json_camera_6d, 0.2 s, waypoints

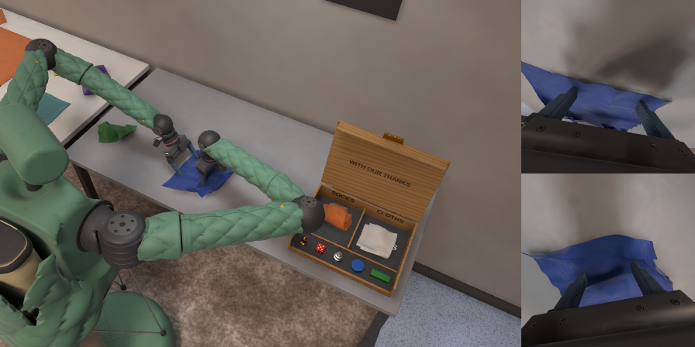R -208 7 1813, -8 60 79, -60 61 -53, 78. L -310 -39 1873, 41 74 53, 48 -67 57, 104. Base. Camera 2258, 4 -63 -78
{"right": {"position": [-0.208, 0.007, 1.813], "rotation": [0.799, 0.515, -0.310, -0.595, 0.608, -0.526], "gripper": 0.078}, "left": {"position": [-0.310, -0.039, 1.873], "rotation": [-0.775, -0.025, 0.632, 0.483, -0.669, 0.565], "gripper": 0.104}, "base": [0.000, 0.000, 0.000]}

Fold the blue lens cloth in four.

{"right": {"position": [-0.219, 0.018, 1.828], "rotation": [0.795, 0.519, -0.314, -0.601, 0.605, -0.522], "gripper": 0.078}, "left": {"position": [-0.310, -0.037, 1.875], "rotation": [-0.778, -0.029, 0.628, 0.482, -0.669, 0.566], "gripper": 0.104}, "base": [0.000, 0.000, 0.000]}
